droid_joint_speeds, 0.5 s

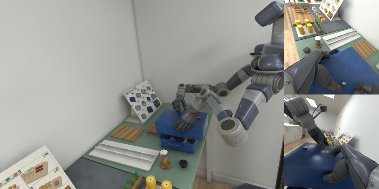R joints 3 52 -31 46 94 -82 -56, 525 79 160, -37 52 -77, 24 85 47, 73, tips 15 0 124, 24 88 125, 6 88 125, -10 40 66, -22 39 60. L joints 58 62 -96 118 21 -91 152, 499 209 161, 58 -38 -72, -23 -92 30, 96, tips 15 13 123, 21 -106 124, 4 -106 125, -12 -107 122, -28 -106 101. Torso joints 687. Base. Camera 186 1110 694, 50 -80 -33, -86 -49 -13

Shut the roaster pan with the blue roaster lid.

[0.10, -0.03, 0.01, 0.06, -0.02, -0.09, 0.00, 0.10, -0.003, -0.059, 0.011, 0.000, 0.033, -0.002, 0.000, 0.036, 0.000, 0.000, 0.000, 0.000, 0.000, 0.000, 0.000, 0.19, 0.01, -0.02, 0.02, 0.03, 0.11, -0.12, 0.12, 0.000, 0.000, 0.000, 0.000, 0.000, 0.000, 0.000, -0.002, -0.001, -0.002, -0.002, 0.000, 0.002, 0.003, 0.003, 0.000, 0.000, 0.000, 0.000]
